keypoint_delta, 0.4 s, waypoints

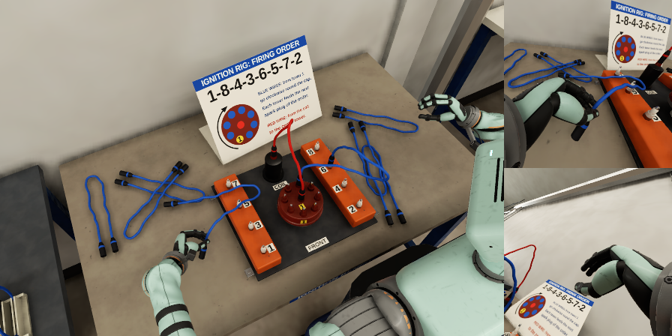R 454 784 717, -95 30 10, -28 -94 20, 22, tips 12 22 104, 20 57 105, 5 57 105. L -160 968 421, 70 61 37, 55 -14 -82, 3, tips 14 -32 104, 20 -48 106, 6 -47 105. Base. Camera 1052, -2 83 56, 100 3 0

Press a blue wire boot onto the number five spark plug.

R500500501501504497499496500t500500500i500500500m500501500 L532512493520439535524437527t501483493i498510496m499508496 B500500500
